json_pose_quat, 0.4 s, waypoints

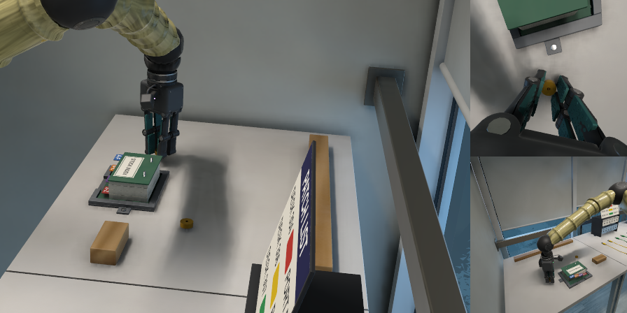R 589 53 36, 1 -1 -100, -80 61 -1, 22. Base. Camera 699 -1526 698, 3 92 -39, 100 -1 6
{"arm": {"position": [0.589, 0.053, 0.036], "rotation": [0.001, -0.444, 0.896, -0.005], "gripper": 0.022}, "base": [0.000, 0.000, 0.000]}

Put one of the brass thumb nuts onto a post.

{"arm": {"position": [0.586, 0.040, 0.101], "rotation": [-0.001, -0.588, 0.809, -0.008], "gripper": 0.017}, "base": [0.001, 0.000, 0.000]}
